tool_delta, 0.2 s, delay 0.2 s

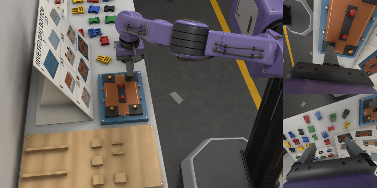R -141 744 1304, 0 100 0, 4 0 -100, 94. L -33 943 1052, 0 100 0, -99 0 -11, 0. Base. Camera 1848, 1 71 70, 100 -1 0

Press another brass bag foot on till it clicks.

R500500500 L500498515501500500500 B500500500
